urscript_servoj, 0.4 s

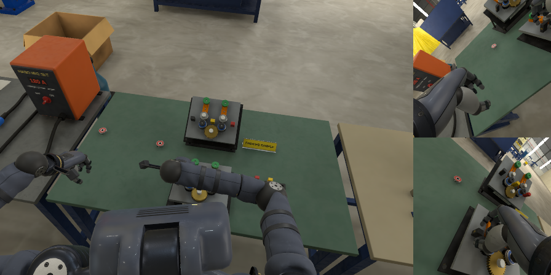R joints 68 2 -82 95 30 -100 89, 507 93 93, 1 0 -100, 99 -10 1, 20, tips 15 22 125, 15 72 126, 6 44 70, -10 41 61, -22 41 55. L joints 108 103 -106 127 77 -57 17, 411 409 173, 1 0 -100, -98 17 -1, 17, tips 15 -25 125, 15 -69 126, 7 -43 74, -10 -40 66, -21 -39 59. Torso joints 722. Base. Camera -34 -47 938, 67 6 -74, 13 -99 4
servoj([1.1842, 0.0403, -1.4350, 1.6540, 0.5247, -1.7384, 1.5547]) # right
rq_move(201) # right
set_thumb([0.015, 0.022, 0.125]) # right
set_index([0.015, 0.072, 0.126]) # right
set_middle([0.006, 0.044, 0.070]) # right
set_ring([-0.010, 0.041, 0.061]) # right
set_little([-0.022, 0.041, 0.055]) # right
servoj([1.8849, 1.7952, -1.8559, 2.2127, 1.3443, -1.0016, 0.3002]) # left
rq_move(210) # left
set_thumb([0.015, -0.025, 0.125]) # left
set_index([0.015, -0.069, 0.126]) # left
set_middle([0.007, -0.043, 0.074]) # left
set_ring([-0.010, -0.040, 0.066]) # left
set_little([-0.021, -0.039, 0.059]) # left
set_torso([0.722])
set_base([0.000, 0.000, 0.0000])

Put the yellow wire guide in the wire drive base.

servoj([1.2333, 0.0674, -1.3789, 1.7046, 0.5778, -1.7925, 1.5265]) # right
rq_move(204) # right
set_thumb([0.015, 0.023, 0.125]) # right
set_index([0.015, 0.070, 0.125]) # right
set_middle([0.006, 0.044, 0.074]) # right
set_ring([-0.010, 0.041, 0.065]) # right
set_little([-0.021, 0.039, 0.059]) # right
servoj([1.8865, 1.7940, -1.8532, 2.2142, 1.3453, -1.0059, 0.3023]) # left
set_thumb([0.015, -0.024, 0.125]) # left
set_index([0.016, -0.069, 0.126]) # left
set_little([-0.021, -0.040, 0.058]) # left
set_torso([0.721])
set_base([0.000, 0.000, -0.0002])
